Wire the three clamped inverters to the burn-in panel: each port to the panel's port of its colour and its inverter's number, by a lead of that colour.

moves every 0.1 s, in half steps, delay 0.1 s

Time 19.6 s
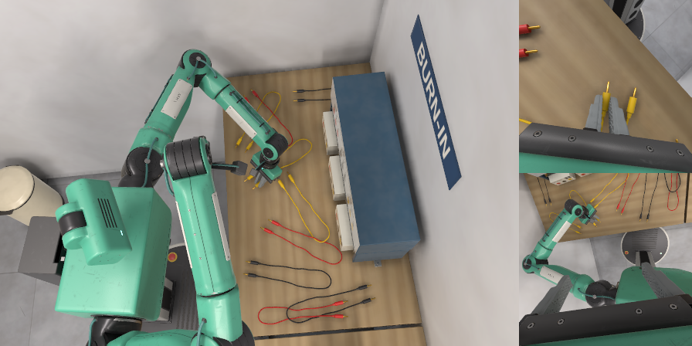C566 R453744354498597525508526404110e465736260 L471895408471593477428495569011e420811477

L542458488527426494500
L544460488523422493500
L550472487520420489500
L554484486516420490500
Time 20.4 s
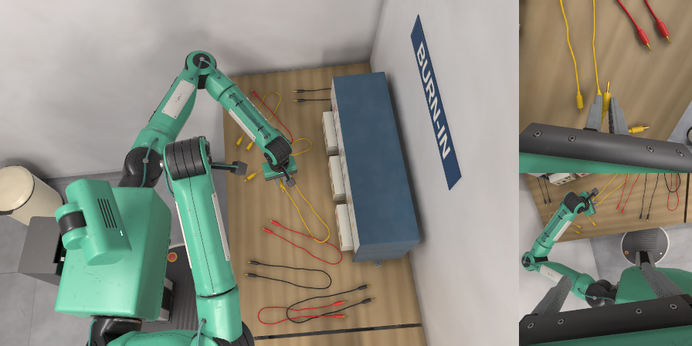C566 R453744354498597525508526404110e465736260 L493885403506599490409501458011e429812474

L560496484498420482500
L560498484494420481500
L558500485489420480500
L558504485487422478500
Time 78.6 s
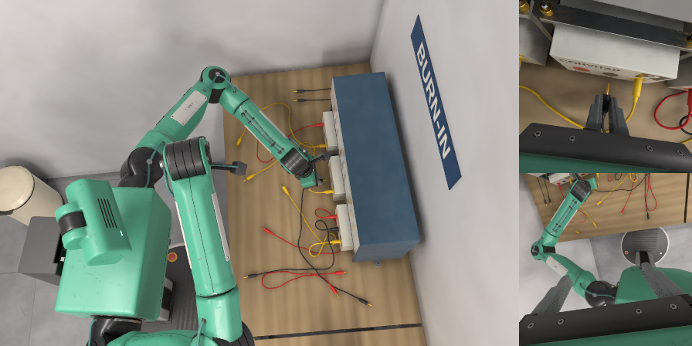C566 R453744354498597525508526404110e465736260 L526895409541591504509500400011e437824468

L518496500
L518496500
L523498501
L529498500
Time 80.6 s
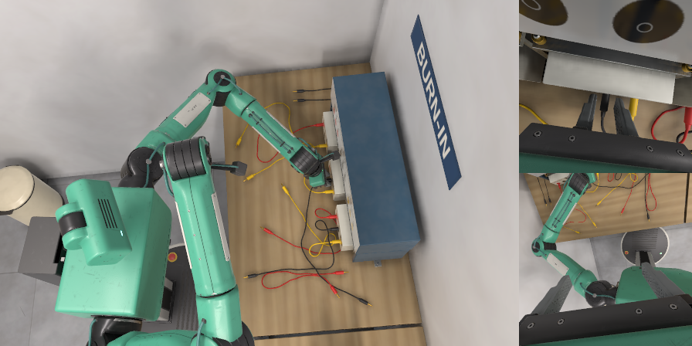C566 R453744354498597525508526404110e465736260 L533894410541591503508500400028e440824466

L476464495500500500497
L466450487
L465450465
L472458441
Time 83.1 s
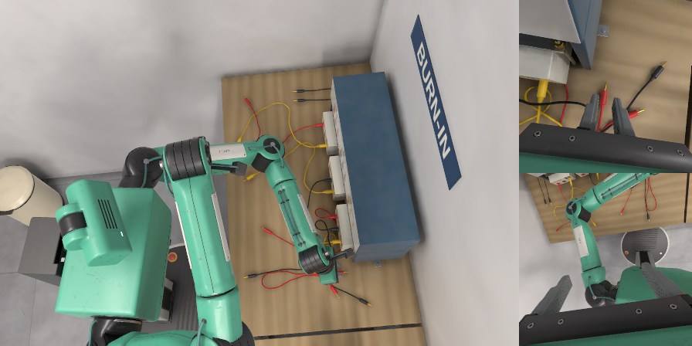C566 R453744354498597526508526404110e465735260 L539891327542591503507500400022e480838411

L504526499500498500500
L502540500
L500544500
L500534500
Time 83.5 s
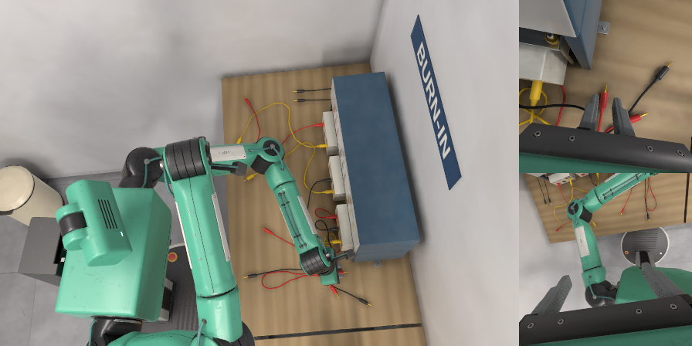C566 R453744354498597526508526404110e465736260 L540898327542591503508500400022e478842410

L500518500500500500478
hold
L498500498
hold
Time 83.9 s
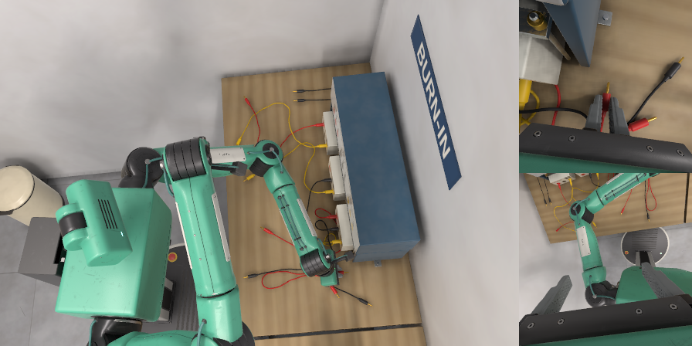C566 R453744354498597526508526404110e465735260 L540902327542591503508500400011e478843409

hold
L498490498
L496478499e507486503
L484454500e508478508
L472436502e506476517
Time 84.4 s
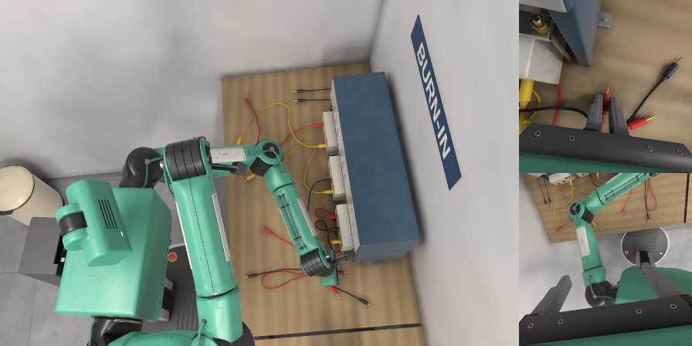C566 R453744354498597526508526404110e465736260 L539899327542591503508500400011e479841411

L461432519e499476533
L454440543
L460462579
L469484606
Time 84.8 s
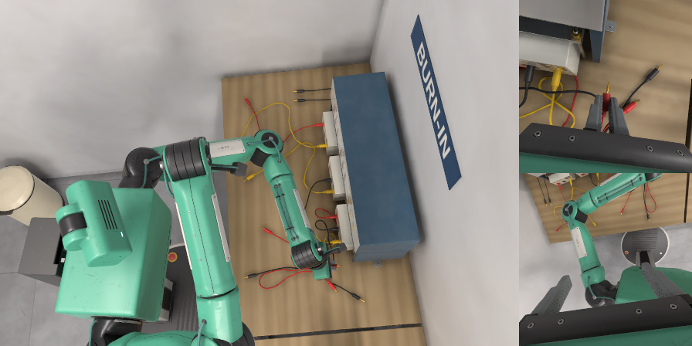C566 R453744353498597526508526404110e465735260 L531885334542591503507499400011e476836422

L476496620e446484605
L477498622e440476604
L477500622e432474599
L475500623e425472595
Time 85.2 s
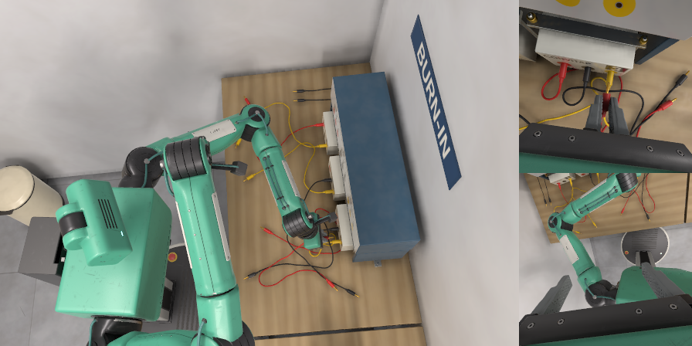C566 R453744354498597525508526404110e465736260 L526885360542591503507499400011e462832445

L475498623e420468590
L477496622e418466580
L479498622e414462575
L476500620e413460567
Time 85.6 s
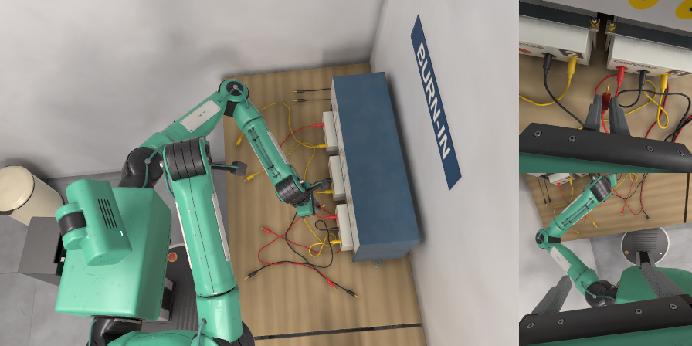C566 R453744354498597526508526404110e465736260 L521885387542591503507499400011e444824464

L476500620e414458556
L481502615502498498500e418460547
L493514594
L506530570
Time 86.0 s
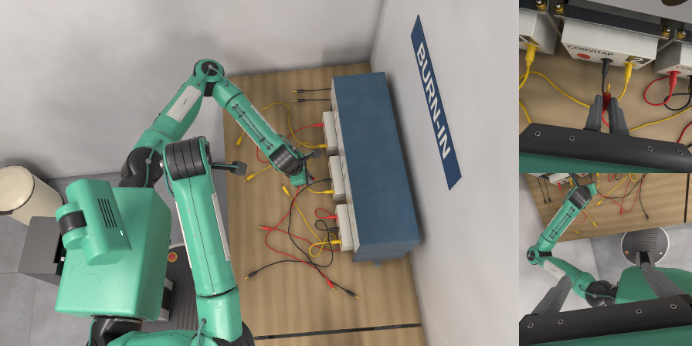C566 R452744354498597526508526404110e465736260 L516886413542590503508500400011e427816474

L523540538
L532540515
L527524502
L516510498
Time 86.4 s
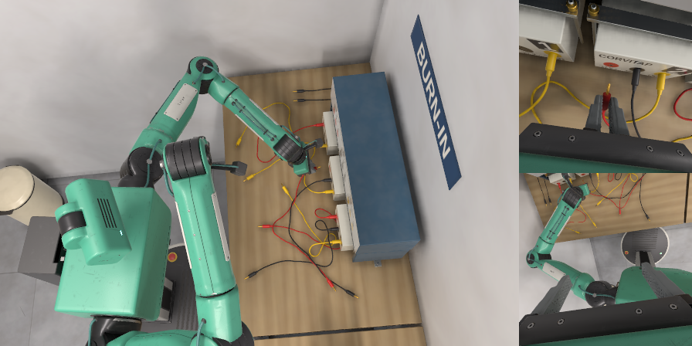C566 R453744354498597525508526404110e465736260 L522894421542591503508500400011e428819473

L506500499500500500500
L500498498
hold
hold
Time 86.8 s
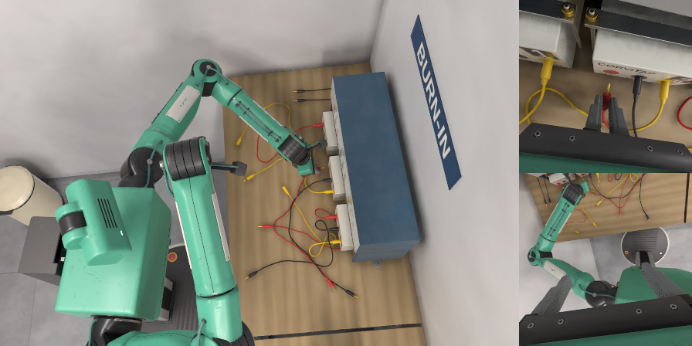C566 R452744354498597525508526404110e465736260 L523895421542591503508500400011e429819473

L498504498
L498510500
L498518500
L500520500
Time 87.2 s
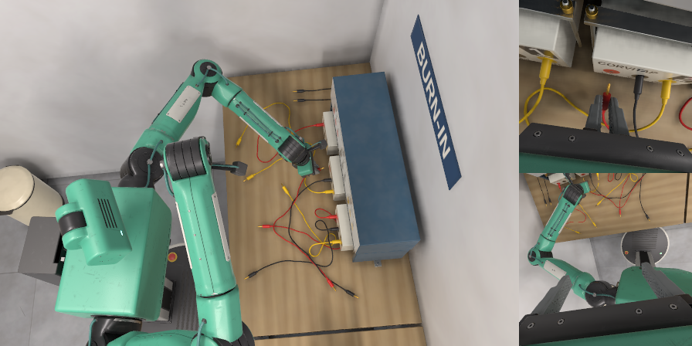C566 R453744354498597525508526404110e465736260 L523897421542591503508500400011e429820472

L500518500
L498514500500500500511
L498512500
hold
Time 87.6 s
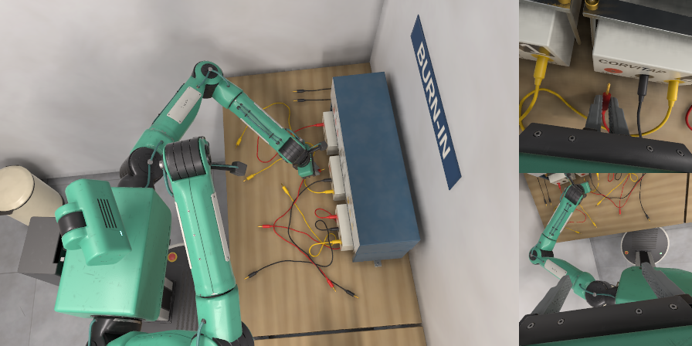C566 R452744354498597526508526404110e465736260 L523901421542591503508500400022e430821472

hold
hold
hold
L504500499
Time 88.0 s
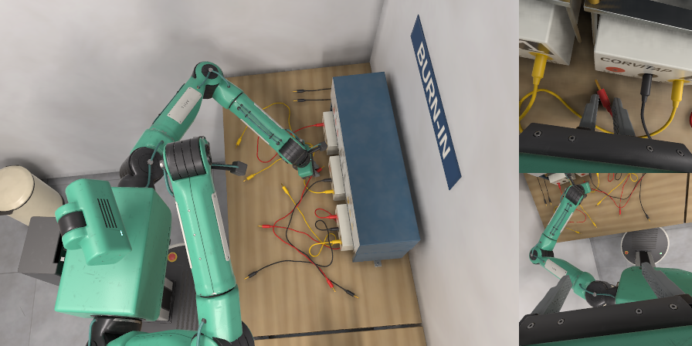C566 R453744354498597525508526404110e465736260 L524901421542591503508500400022e430821472

L507502503500500500478
L506502501
L502502500
hold
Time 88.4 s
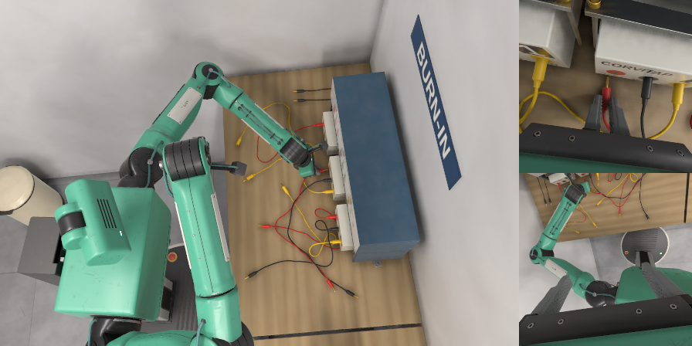C566 R452744354498597526508526404110e465736260 L525901422542591503508500400011e430822471

hold
hold
L500502500500500500510
L500502500500500500505
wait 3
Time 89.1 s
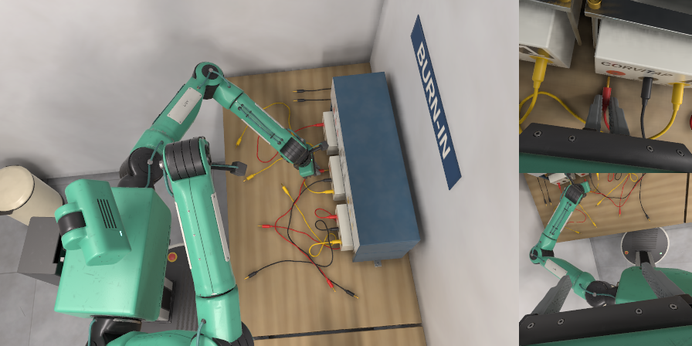C566 R453744354498597525508526404110e465736260 L525901422542591503508499400016e430822471

hold
hold
hold
L502498498
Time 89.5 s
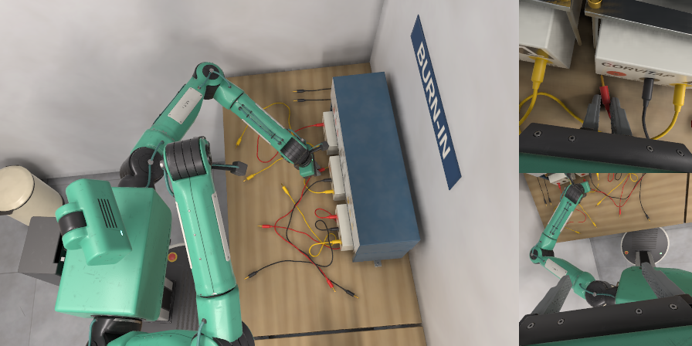C566 R453744354498597525508526404110e465736260 L525902422542591503508500400016e430822471

L506498499
L508498498
L510498498500502498497
L508498498500502500509
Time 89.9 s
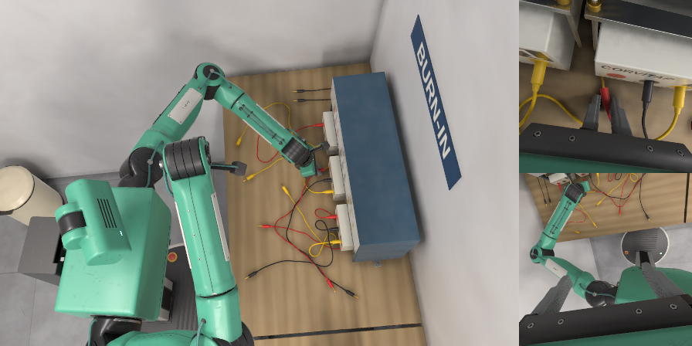C566 R452744354498597525508526404110e465736260 L526902422542591503508500400017e431822471

L506498499500500498490
hold
hold
L502500500502500500494
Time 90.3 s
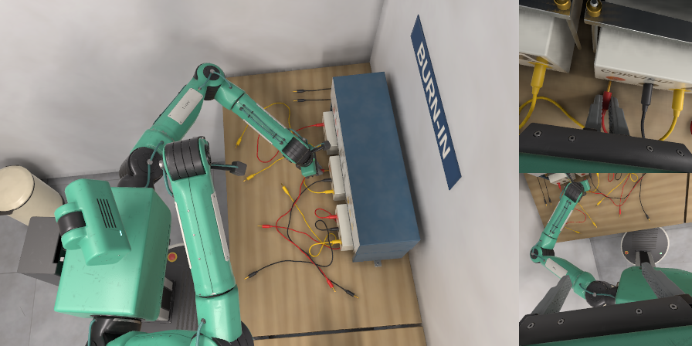C566 R453744354498597525508526404110e465736260 L527901422542591503508499400011e431822471

L502500500502500500494
L502500500500500500494
hold
hold
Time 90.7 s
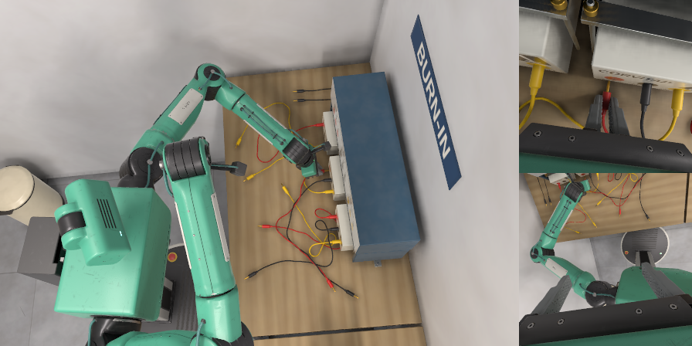C566 R452744354498597526508526404110e465736260 L527901422542591503508500400011e432822471

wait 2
L496494499
L489488498
L483478496
L480472494
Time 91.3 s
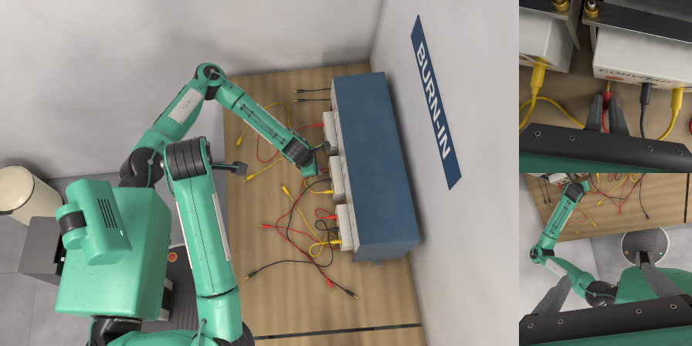C566 R453744354498597525508526404110e465736260 L526900422542591503508500400011e430821472

L486470493
L490474494
L495484495
hold
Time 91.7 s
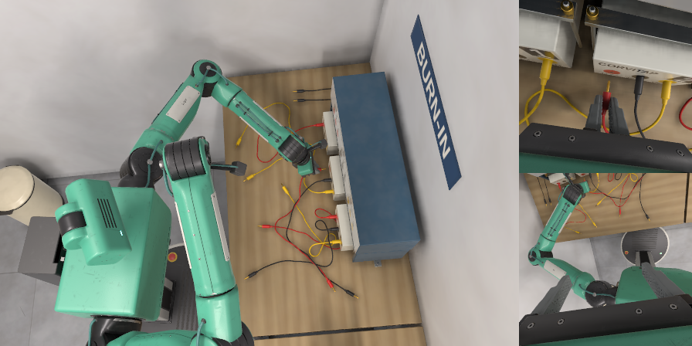C566 R452744354498597526508526404110e465736260 L523895421542591503508500400011e429819473

hold
hold
L508498498500500502500
L516498498
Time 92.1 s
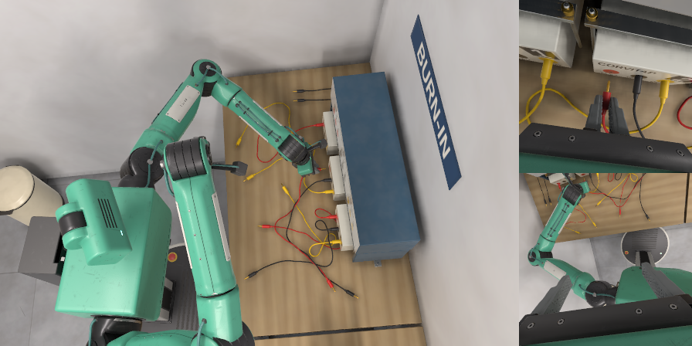C566 R453744354498597525508526404110e465736260 L523895421542591503508500400011e429820472

L518496498500500502500e521500491
L516498498
L518498500
L520498499
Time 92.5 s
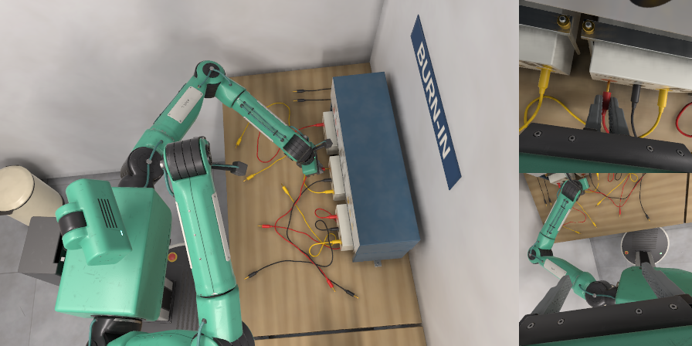C566 R453744354498597525508526404110e465736260 L528895421540591503508500400011e433820471

L529496500
L533496501
L527498500
hold
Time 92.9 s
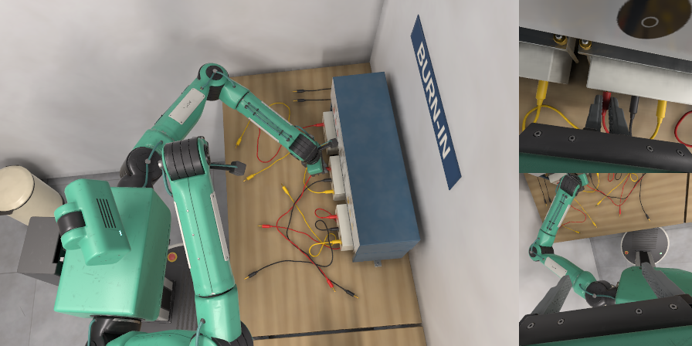C566 R452744354498597526508526404110e465736260 L531895421538592503508500400011e436821469

L508498500
L498498500
L496498499
hold
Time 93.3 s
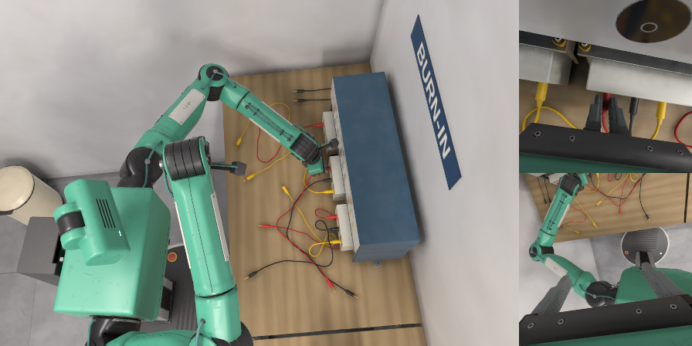C566 R453744354498597525508526404110e465736260 L531895421539592503508500400011e435821470

hold
hold
L499496496500500498517
hold
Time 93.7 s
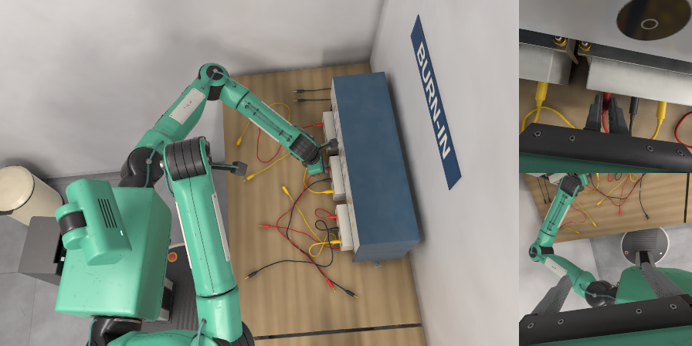C566 R453744354498597525508526404110e465736260 L531895421540592503508500400011e435821470

hold
hold
hold
L494490499
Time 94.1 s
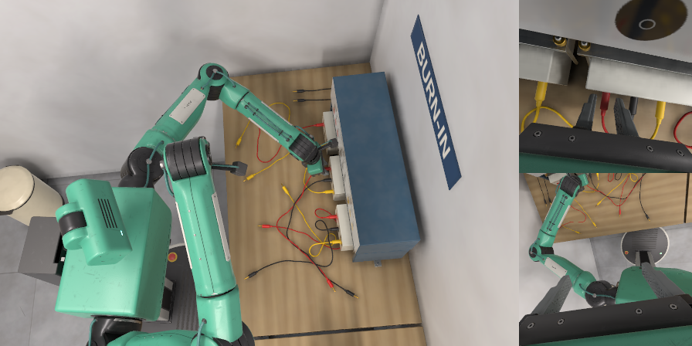C566 R453744354498597525508526404110e465736260 L531895421541591503508499400028e435821470

L489478498500496500500
L483452498493482504500
L479428497485466507496
L473406498478446511500
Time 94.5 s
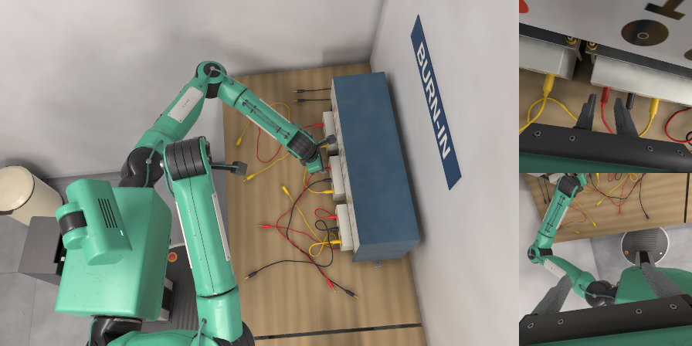C566 R453744354498597525508526404110e465736260 L528885421538593503522494403024e432818471

L469400501474432514500e497470507
L471410519475424516500e495470507
L473428543475420516500
L476458573477420517500
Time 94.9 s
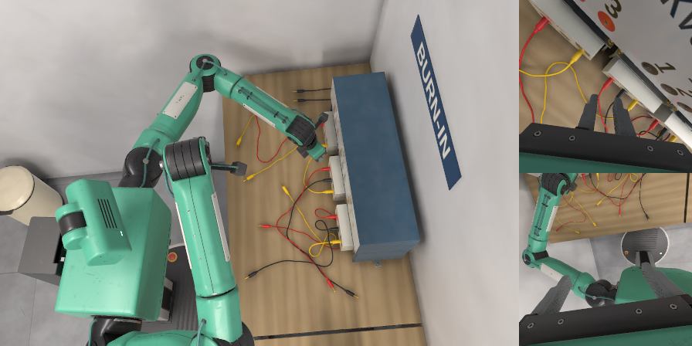C566 R453744354498597526508526404110e465736260 L522867426526596503570483431024e430812474

L479482599481420517497
L483494613483420516497
L483498615487420515500
L481498615489418517500
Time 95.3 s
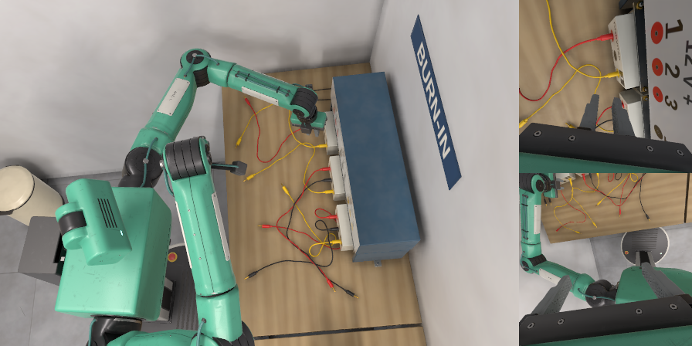C566 R453744354498597525508526404110e465736260 L518865449513599501598488487021e423809476

L481498615493418516500
L483496615496418517500
L481498615498418517500e512496497
L483498615502418516500e517498494
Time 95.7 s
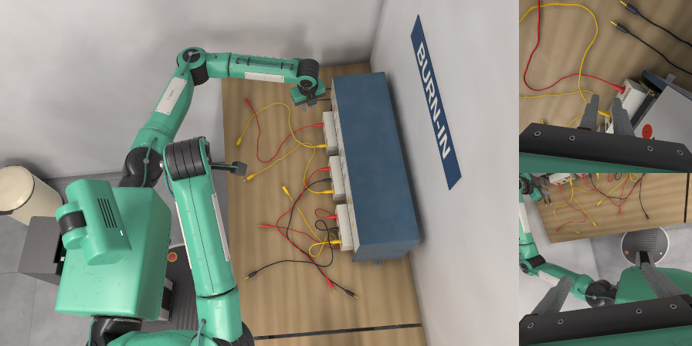C566 R453744354498597526508526404110e465736259 L515865474499600500588501547021e422808477

L483500615506418517500e528504489
L483514598508420517500
L487532579510418518500
L490560547512420518500
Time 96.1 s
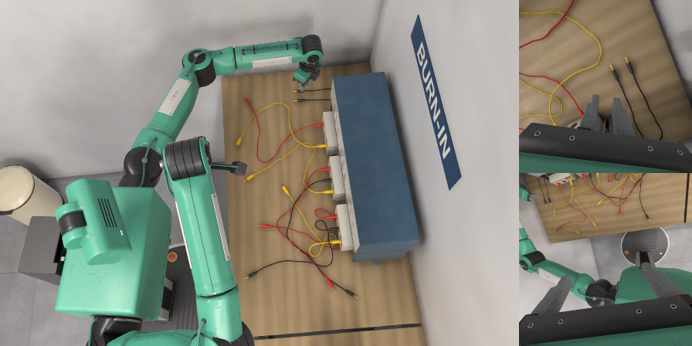C566 R453744354498597525508526404110e465736259 L511868497486599499543507590021e429810474

L494584520514426515500
L497590505513444513500
L498580498510462508500
L497556497505480503500
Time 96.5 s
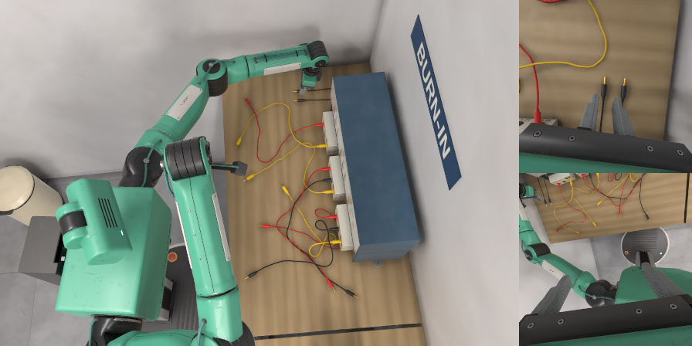C566 R453744354498597525508526404110e465736259 L511887500476597499500501600021e437818469

L497532497502494502500
L497512497
hold
hold
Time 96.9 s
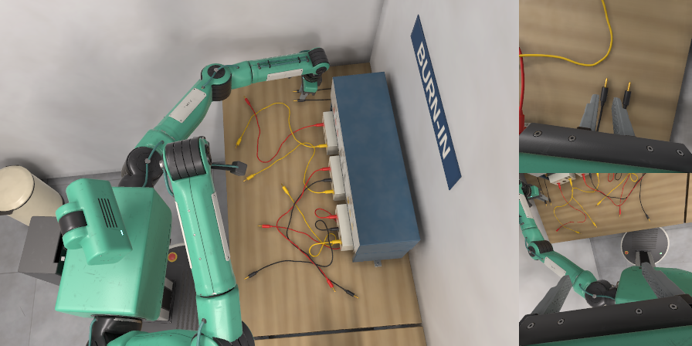C566 R453744354498597525508526404110e465736259 L511892500475597499497500600021e438820468

hold
L495510497
L493526495
L493538495500498498500e508512492
L493542497
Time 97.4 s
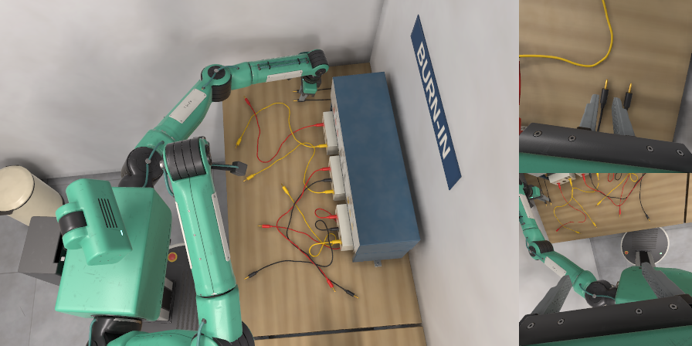C566 R453744354498597525508526404110e465736259 L510896499476597499497500600021e439821468

L495532497
L497518497502500500479
hold
hold
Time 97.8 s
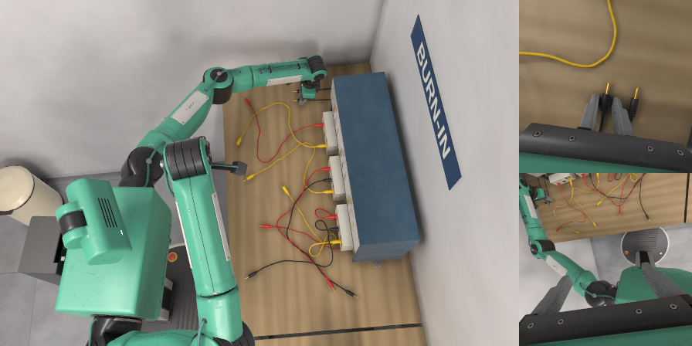C566 R453744354498597526508526404110e465736259 L510902499476597499496500600011e439823467

hold
hold
L497494497
L497482497
L498454498
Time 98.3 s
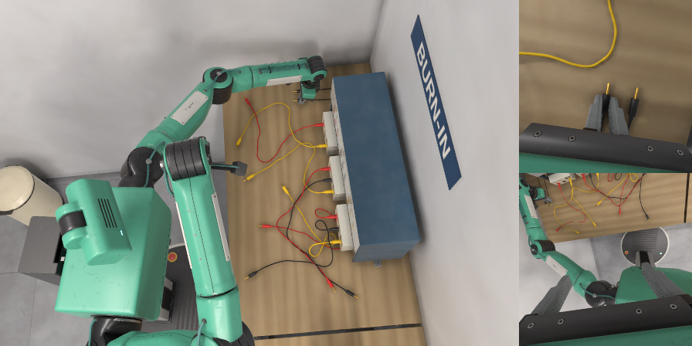C566 R453744354498597525508526404110e465736259 L510901499476597500496500600011e439822467

L498426498
L498404498
L497390497498502500500
L496392493498508498500
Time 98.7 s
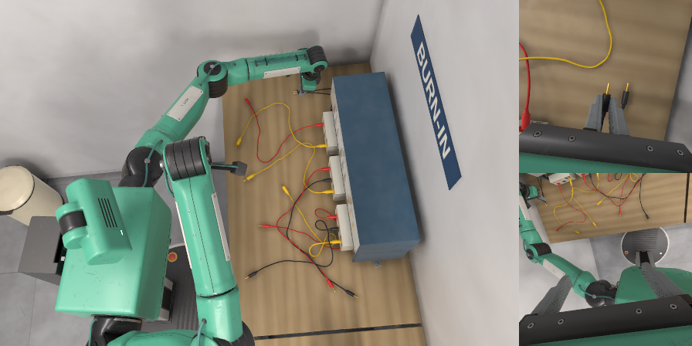C566 R452744354498597525508526404110e465736259 L510882499476597499497500600011e435816471

L495406489495518497500e486466511
L493436479492538494500e485474514
L491464469488556491500e474484514
L489484461487570489500
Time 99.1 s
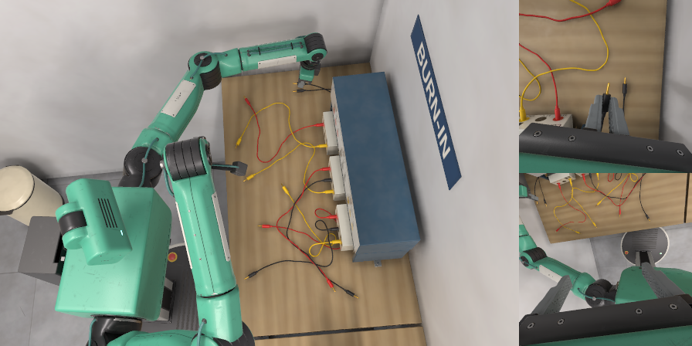C566 R453744354498597525508526404110e465736259 L509868495481598500524505597011e429809474

L489494459487576489500
L490498457489578488500
L490498457491578486500
L490496457491578488500
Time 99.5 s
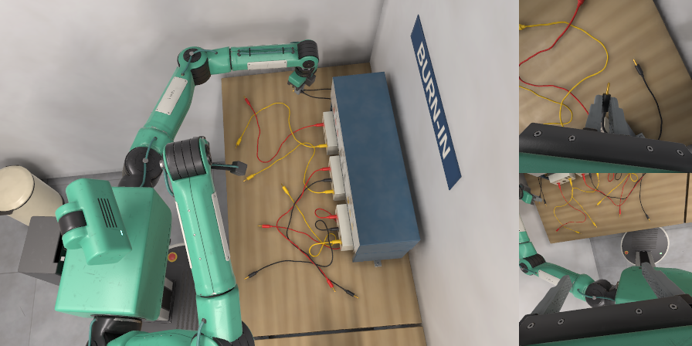C566 R453744354498597525508526404110e465736259 L507867486490599501574507567011e420808477

L488496458493578487500
L488498458495580487500
L488498458497580488500
L490496457499580488500
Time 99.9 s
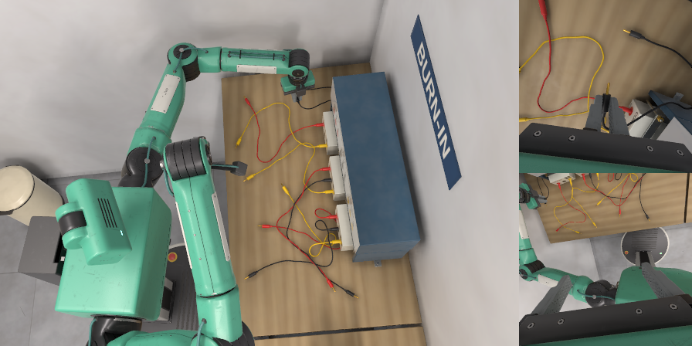C566 R453744354498597525508526404110e465736259 L505868478499600500599501513011e413805479

L490496457501580487500
L488496458504578489500
L489496459506578488500
L488498458508580488500
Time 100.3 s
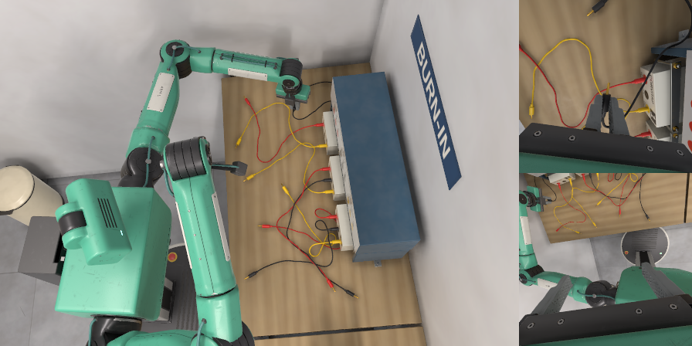C566 R453744354498597525508526404110e465736259 L504867469508600501589493455011e407803481

L488498458509580488500
L488496458511578487500
L489498459514576489500
L493502461514574491500
